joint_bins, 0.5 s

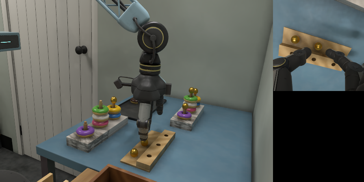R joints 17 62 25 76 -29 49 -79, 866 -31 63, -1 2 -100, -9 100 2, 35, tips 0 -30 175, 30 124 157, 0 28 178, -30 125 157. Torso joints 594. Camera 1001 -639 367, -26 92 -28, 96 28 5

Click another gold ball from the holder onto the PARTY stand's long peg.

128 131 127 127 127 125 128 59 128 128 128 128 128 128 128 128 128 128 128 128 128
